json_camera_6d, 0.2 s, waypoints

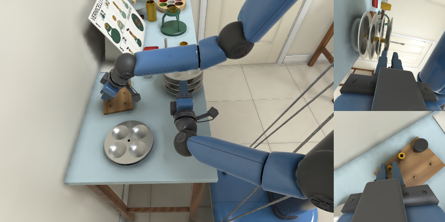R -235 -60 785, -51 35 79, 35 -75 56, 16. L 58 -86 703, 1 -80 60, -7 -60 -79, 16. Base. Camera 1442, -6 -61 -79
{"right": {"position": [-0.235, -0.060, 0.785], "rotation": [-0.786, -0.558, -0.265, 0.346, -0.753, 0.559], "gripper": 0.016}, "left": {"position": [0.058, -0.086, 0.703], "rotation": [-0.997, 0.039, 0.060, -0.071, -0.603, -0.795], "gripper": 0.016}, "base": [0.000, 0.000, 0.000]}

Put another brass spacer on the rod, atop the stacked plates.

{"right": {"position": [-0.236, -0.071, 0.772], "rotation": [-0.786, -0.558, -0.266, 0.346, -0.753, 0.559], "gripper": 0.000}, "left": {"position": [0.058, -0.086, 0.703], "rotation": [-0.998, 0.038, 0.059, -0.070, -0.603, -0.795], "gripper": 0.016}, "base": [0.000, 0.000, 0.000]}
